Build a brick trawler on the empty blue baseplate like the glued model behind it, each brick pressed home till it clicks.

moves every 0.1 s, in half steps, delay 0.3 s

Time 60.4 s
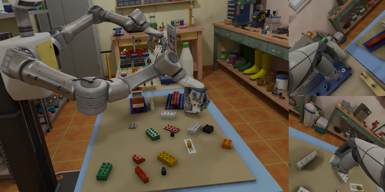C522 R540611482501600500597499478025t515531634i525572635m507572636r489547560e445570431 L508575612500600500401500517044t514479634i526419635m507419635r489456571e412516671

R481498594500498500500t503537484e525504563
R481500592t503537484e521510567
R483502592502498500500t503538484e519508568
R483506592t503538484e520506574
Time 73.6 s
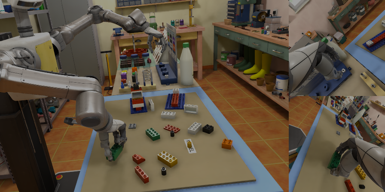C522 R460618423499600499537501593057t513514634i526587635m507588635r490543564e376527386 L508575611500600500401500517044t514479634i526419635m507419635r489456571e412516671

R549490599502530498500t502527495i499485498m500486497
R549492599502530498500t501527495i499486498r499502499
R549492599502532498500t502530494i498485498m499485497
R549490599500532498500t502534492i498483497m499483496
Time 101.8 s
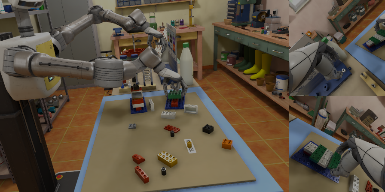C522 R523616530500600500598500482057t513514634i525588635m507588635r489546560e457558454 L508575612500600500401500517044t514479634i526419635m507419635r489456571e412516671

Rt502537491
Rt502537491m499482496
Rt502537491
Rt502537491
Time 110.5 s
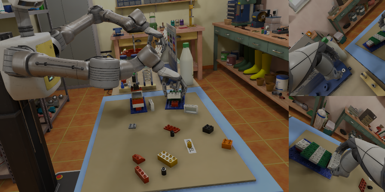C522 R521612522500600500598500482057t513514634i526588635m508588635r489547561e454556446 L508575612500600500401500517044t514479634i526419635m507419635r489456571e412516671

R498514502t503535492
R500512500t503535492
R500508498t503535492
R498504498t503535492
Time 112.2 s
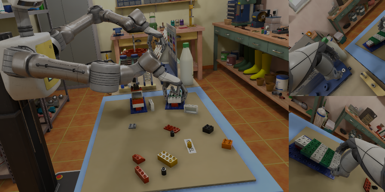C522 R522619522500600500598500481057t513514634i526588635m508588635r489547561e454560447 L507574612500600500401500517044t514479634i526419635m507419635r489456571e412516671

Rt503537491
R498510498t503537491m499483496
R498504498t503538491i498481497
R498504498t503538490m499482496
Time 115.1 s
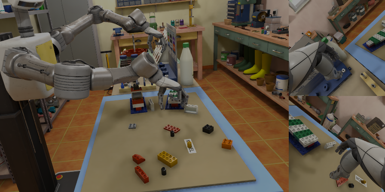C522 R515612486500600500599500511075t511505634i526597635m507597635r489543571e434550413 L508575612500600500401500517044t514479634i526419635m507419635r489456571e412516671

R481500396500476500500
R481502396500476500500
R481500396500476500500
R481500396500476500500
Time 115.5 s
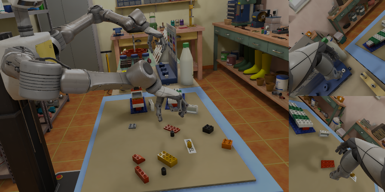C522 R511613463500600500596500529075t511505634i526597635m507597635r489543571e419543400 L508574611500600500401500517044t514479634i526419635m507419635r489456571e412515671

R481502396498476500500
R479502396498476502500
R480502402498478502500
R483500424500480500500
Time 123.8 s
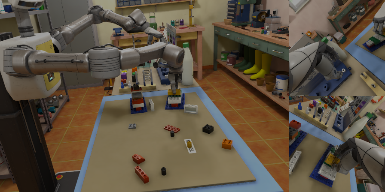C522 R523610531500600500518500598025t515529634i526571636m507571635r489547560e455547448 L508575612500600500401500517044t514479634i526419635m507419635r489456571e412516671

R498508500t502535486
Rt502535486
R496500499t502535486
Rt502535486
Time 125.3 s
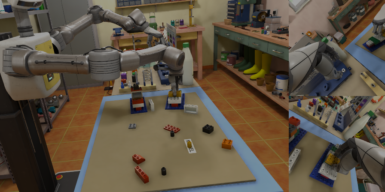C522 R523613531501600500518500598025t515529634i526570635m507570635r489547560e456549449 L507574612500600500401500517044t514479634i526419635m507419635r489456571e412516671

R497522496t505543481
R495510497t505543481
R495506497t505543481
Rt505543481
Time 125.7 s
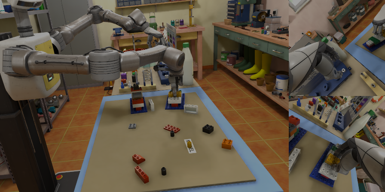C522 R523614531501600500518500598025t515529634i527569635m508570634r489547560e456550449 L507575612500600500401500517044t514479634i526419635m507419635r489456571e412516671

R495506497t505543481
Rt505543481
Rt505543481
R495504497t502523493i498489497m500489496
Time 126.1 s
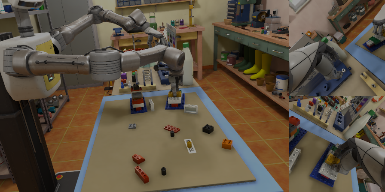C522 R523613531500600500518500598025t515529634i527570635m507570634r489547560e456550449 L508575612500600500401500517044t514479634i526419635m507419635r489456571e412516671

R495502497t500501500i500499500m500499500
R495500497t500499500i500501500m500501500
hold
Rt500500499
Rt500499500i500501500m500501500
Rt499496500i500505500m500504500
R498498498t499493500i500509500m500510500r500498505
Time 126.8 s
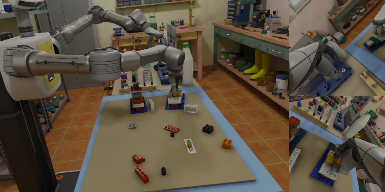C522 R523613530500600500518500598029t515526634i527572635m507572635r489547560e456549448 L508575612500600500401500517044t514479634i526419635m507419635r489456571e412516671

R500488498t499495500i499508500e504490510
R498474498i499504500m500504500r500499506
R503464479500510500500r500499506
R514464449500528500500t500501500r500499505
R525474421502542500500r500498504
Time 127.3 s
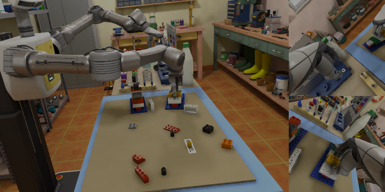C522 R523613530500600500518500598043t514521634i527580635m507581635r489545564e456548448 L508575612500600500401500517044t514479634i526419635m507419635r489456571e412516671

R529490406502548500500r500499502
R530502402500552500500e476484451
R530508402500552500500e477486457
R530508402500552500500e478488463
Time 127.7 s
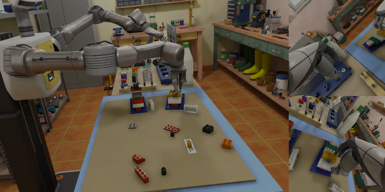C522 R527606521500600500536500593044t514521634i526581635m507581635r489544570e453543440 L508575612500600500401500517044t514479634i526419635m507419635r489456571e412516671

R530510402500552500500
R530508402500554498500
R530510402500554498500
R530510402500552500500
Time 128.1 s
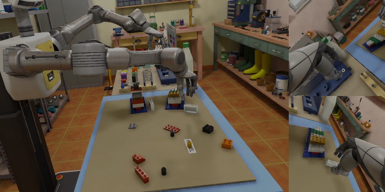C522 R534608499499600500570500572043t514521634i526581635m507581635r489543571e447539430 L508575612500600500401500517044t514479634i526419635m507419635r489456571e412516671

R532510401498552500500e495508493
R530512402498554500500
R530508402500554498500
R530510402498554498500
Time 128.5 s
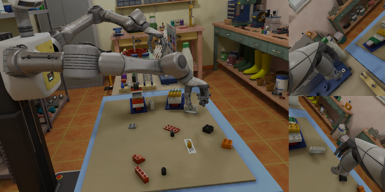C522 R541610477500600501592500538043t514521634i526581635m507581635r489543571e442540423 L508575612500600500401500517044t514479634i526419635m507419635r489456571e412516671

R532510401498554500500
R532512401498552500500e518516525
R531510406498552500500
R527506418498546498500
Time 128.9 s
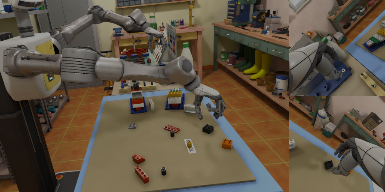C522 R548612455500600501600500498043t514521634i526581635m507581635r489543571e441542422 L508575612500600500401500517044t514479634i526419635m507419635r489456571e412516671

R518506438498536498500
R510502462498522500500
R502500486
R498500500500502498500
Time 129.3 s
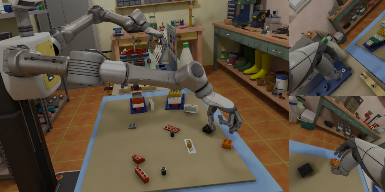C522 R556615435500600501592501461043t514521634i526581635m507581635r489543571e445546426 L508575612500600500401500517044t514479634i526419635m507419635r489456571e412515671

R496498503
hold
hold
hold
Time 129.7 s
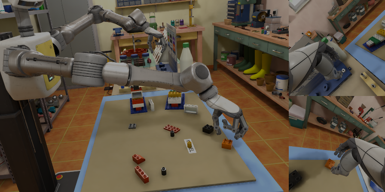C522 R557615429500600500588500452043t514521634i526581635m507581635r489543571e446547429 L508575612500600500401500517044t514479634i526419635m507419635r489456571e412515672

hold
hold
R496498503
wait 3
R496512501t500498500i500502500m500502500
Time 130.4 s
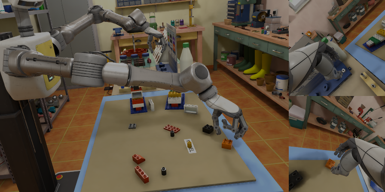C522 R557615430500600500588500452043t514521634i526581635m507581635r489543571e446548429 L508575612500600500401500517044t514479634i526419635m507419635r489456571e412515672

R496526501
R496530501
R496528501
R496526501
R496522501
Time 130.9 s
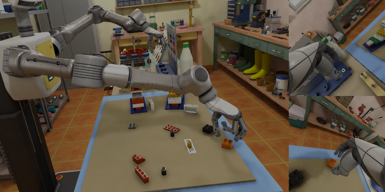C522 R557618430500600500588500452046t514520634i526582635m507582635r489543571e447549429 L508575612500600500401500517044t514479634i526419635m507419635r489456571e412515672

R496510501500500500500
R496502501
hold
hold
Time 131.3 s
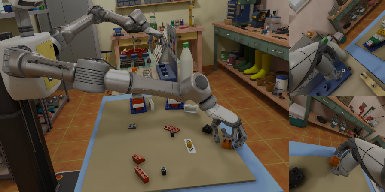C522 R557625430500600500588500452047t513519634i526583635m507583635r489543571e447553430 L508575612500600500401500517044t514479634i526419635m507419635r489456571e412515672

R498498500t500501500i500498500m500499500
Rt501505500i500495500m500495500
Rt501508500i500491500m500492500
Rt502510500i500490500m500490500
Rt502510500i500489500m500489500
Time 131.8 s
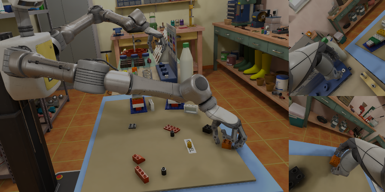C522 R557625430500600500588500452047t513519634i526582635m507583635r489543571e447554430 L508575612500600500401500517044t514479634i526419635m507419635r489456571e412515672

Rt501508500i500495500m500495500
Rt500505499i499496499m500498499
R496496501t502523492i498489496m499490495r500500497
R495480507t504538484i497481493m499482492
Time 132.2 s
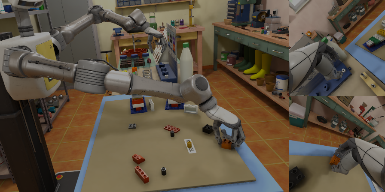C522 R557625430500600500588500452028t515528634i526572636m507573635r489543571e447554430 L508575612500600500401500517044t514479634i526419635m507419635r489456571e412515672

R493460517t505541481i497479492m499481491r500500497e502474502
R485456545500496500500t505542481i497476491m499478490r500500497
R477466571500492500500t505541481r500500497
R474474589500492500500t505541481i496476491r500500497
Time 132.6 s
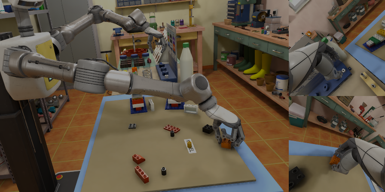C522 R557624430500600500588500452026t515530634i526571635m507572635r489543569e447553430 L508575612500600500401500517044t514479634i526419635m507419635r489456571e412515672

R472480598500492502500t505541481r500501497e508484511
R472482602500492502500t505541481i495477492m498479491r500501497e511484518
R472482602500492500500t505541482r500501497e512488520
R472482600500490500500t505540482e517492528
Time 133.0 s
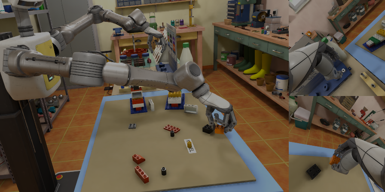C522 R553616445501600500590499456025t515530634i527571635m508572635r489543565e446546428 L508575612500600500401500517044t514479634i526419635m507419635r489456571e412515672

R472482602500490502500t505540482r500501498e517492532
R470484602500492502500t505539483i497478492m498480492e520494537
R472482600502492502500t504538483r500502499e521494539
R472484600502490502500t504537484i497479492m498481492e521494543
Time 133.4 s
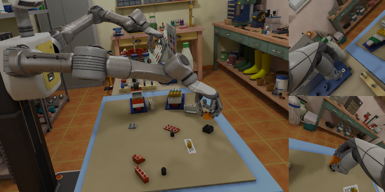C522 R548613467501600499592499462025t515530634i526571636m508572635r489545562e448543431 L508575612500600500401500517044t514479634i526419635m507419635r489456571e412516671

R472482600500492500500t504537485
R472482600500492500500t504536485i496480493
R472482600500492500500t504536485
R472484598500490500500t504536485m500482492e522492559
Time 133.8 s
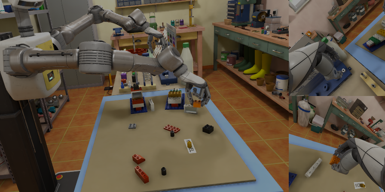C522 R542609489500600500595500468025t515530634i527571636m507572635r489547560e451540438 L508575612500600500401500517044t514479634i526419635m507419635r489456571e412516671

R471484596500490502500t504536485
R472486598502492502500t504536485
R472492600502492500500t504536485
R474502598500492500500t504536485e516510570
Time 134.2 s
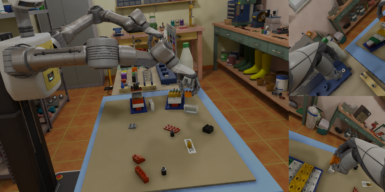C522 R536606512500600499597499474025t515530634i526571636m506571635r489547560e455539448 L508575612500600500401500517044t514479634i526419635m507419635r489456571e412516671

R474514587500492500500t504536485e514510571
R483528556t504536485
R491536520t504536485
R496524501t504536485
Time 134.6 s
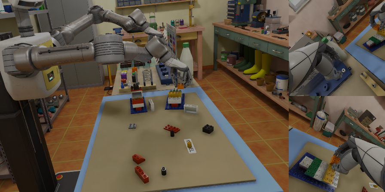C522 R531605534500600500598500480025t515530634i526571636m507572635r489547560e459539462 L508575612500600500401500517044t514479634i526419635m507419635r489456571e412516671

R499506496t504536485
Rt504536485
Rt504536485
Rt504536485
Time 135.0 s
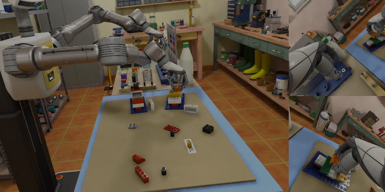C522 R529611542500600500598500482025t515530634i526571636m508572635r489547560e460543468 L508575612500600500401500517044t514479634i526419635m507419635r489456571e412516671

Rt504536485
Rt504536485
Rt504536485
Rt503536485
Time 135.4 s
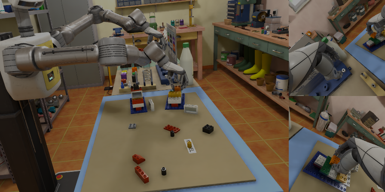C522 R529611542500600500598500482025t515530634i526571636m508572635r489547560e460543468 L508575612500600500401500517044t514479634i526419635m507419635r489456571e412516671

Rt503536485
R497498496t503536485
Rt503536485
R497498496t503536485
Rt503536485
Rt503536485
Rt503536485
R499500496t503536485
R501506496500502500500t503536485
R503510495500504500500t503536485
R501510496t503536485
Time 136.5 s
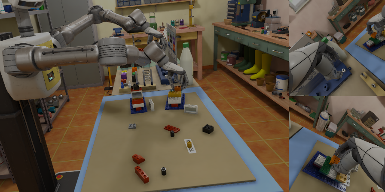C522 R529611542500600500598500482025t515530634i526571636m508572635r489547560e460543468 L508575612500600500401500517044t514479634i526419635m507419635r489456571e412516671

R497508496t503536485
Rt503536485
Rt503536485
Rt503536485m498481492
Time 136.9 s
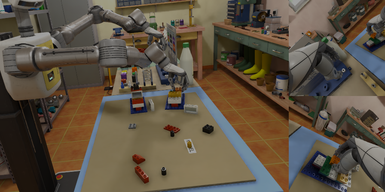C522 R529613541500600500598500481025t515530634i526571636m508571635r489547560e460544468 L508575612500600500401500517044t514479634i526419635m507419635r489456571e412516671

Rt503537485
Rt503537485
Rt503537485
R496504499t503537485
R496504501t503537485
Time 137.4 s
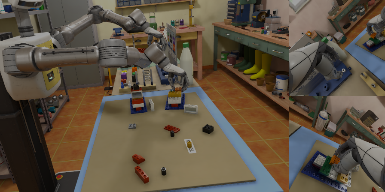C522 R529613541500600500598500481025t515530634i526571636m506571635r489547560e460545468 L508575612500600500401500517044t514479634i526419635m507419635r489456571e412516671

Rt503537485
R494502501t503537485
Rt503537485
Rt503537485
Rt503537485
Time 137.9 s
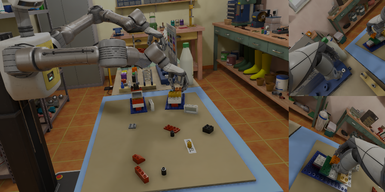C522 R529613541500600500598500480025t515530634i525571636m506571635r489547560e460545468 L508575612500600500401500517044t514479634i526419635m507419635r489456571e412516671

R498502498t503537485
Rt502537485
R498504498t502537484
R498510498t502537485
R498516498t502537485
R498518498t502538484i498479493
R498518498t502538484
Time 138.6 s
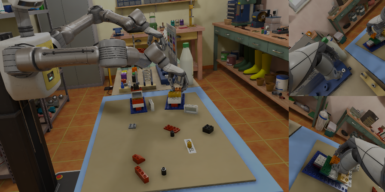C522 R529613541500600500598500481025t515530634i525571636m506571635r489547560e460545469 L508575612500600500401500517044t514479634i526419635m507419635r489456571e412516671

R498520498t502538484
R498522498t504538483i496479492
Rt504538484
R498518498t504538484
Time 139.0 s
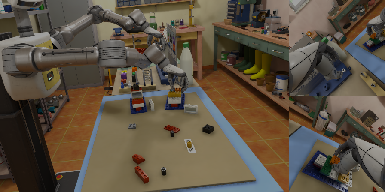C522 R529614541500600500598500481025t515530634i527571636m506571635r489547560e460546469 L507574612500600500401500517044t514479634i526419635m507419635r489456571e412516671

R496512499t505541482i497478492m500480491
R496508499t505542481i497477491
Rt505542481m499479490
Rt505542481m498479491
Rt505541481
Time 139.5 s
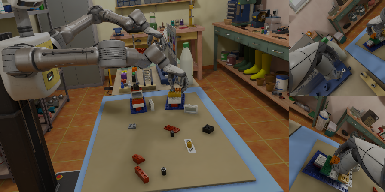C522 R529614541500600500598500481025t515530634i526571635m506571635r489547560e460546469 L508575612500600500401500517044t514479634i526419635m507419635r489456571e412516671

Rt505541481
Rt505541482
R498510498t505541482
R498514498t505542481
R496520499t505541481i497478492m500480491
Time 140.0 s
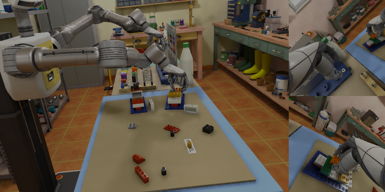C522 R529614541500600500598500481025t515530634i526571635m506571635r489547560e460546469 L508575612500600500401500517044t514479634i526419635m507419635r489456571e412516671

R496524499t505541482
R498526498t505541482
R498528498t505541482
Rt505541482
R498522498t505540482e501508506
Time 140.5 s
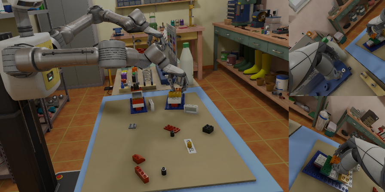C522 R529614541500600500598500481025t515530633i526571635m506571635r489547560e460546469 L507574612500600500401500517044t514479634i526419635m507419635r489456571e412516671

R496514499t505540482e501502504
R496510499t505540482e500506502
Rt505541482e503506504
Rt505541482
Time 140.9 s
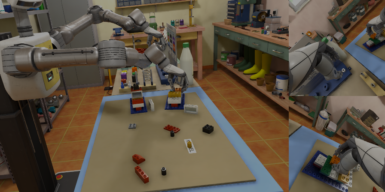C522 R529614541500600500598500481025t515530634i526571635m506571635r489547560e460546469 L507574612500600500401500517044t514479634i526419635m507419635r489456571e412516671

Rt505541482
Rt505540482
R496508499t502522493i498489496m500490496
R496502499t500501500i500499500m500499500
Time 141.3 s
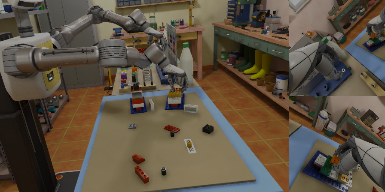C522 R529614541500600500598500480025t515530634i526570635m506571635r489547560e460545469 L508575612500600500401500517044t514479634i526419635m507419635r489456571e412516671

R496500499t500499500i500501500m500501500
hold
R496500499t500500499i500501500
Rm500501500
R498490498t499496500i500505500m500504500
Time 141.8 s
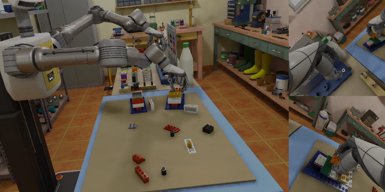C522 R529614541500600500598500480028t515528634i526572636m507573635r489547560e460545469 L508575612500600500401500517044t514479634i526419635m507419635r489456571e412516671

R498476498t499494501i499506500m500507500r500498505
R498466498t499496501r500497507
R497464496i499501499m500501500r500497507
R497470496t500501500i500499500r500499506
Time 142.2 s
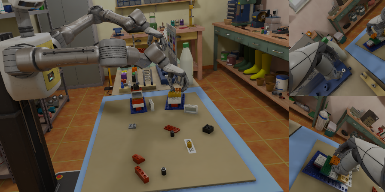C522 R529613541500600500598500481034t515525633i526576636m507576635r489547560e460544469 L508575612500600500401500517044t514479634i526419635m507419635r489456571e412516671

R498484498i500499500
hold
Rr500500501
hold
